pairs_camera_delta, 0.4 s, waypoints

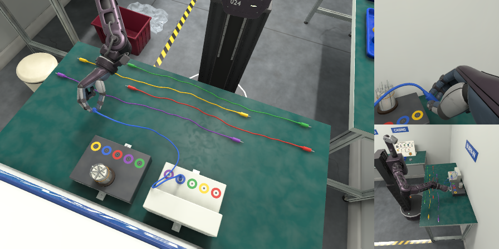R -271 -48 634, 6 97 25, -87 17 -47, 7, tips 13 31 103, 20 51 105, 5 50 104, -9 36 47, -18 35 43. Base. Camera 713, 6 -44 -90

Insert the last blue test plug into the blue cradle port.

position x=+14 y=+35 z=-46 rotation rx=-25.1 ry=+18.1 rz=+8.9 grip=-7 thumb thumb_x=+1 thumb_y=+18 thumb_z=-8 index index_x=-1 index_y=-10 index_z=-3 middle middle_x=+0 middle_y=-11 middle_z=-5 ring ring_x=+0 ring_y=-1 ring_z=+0 little little_x=+1 little_y=-1 little_z=+1 | base forward=+0 left=+0 turn_left=+0.0
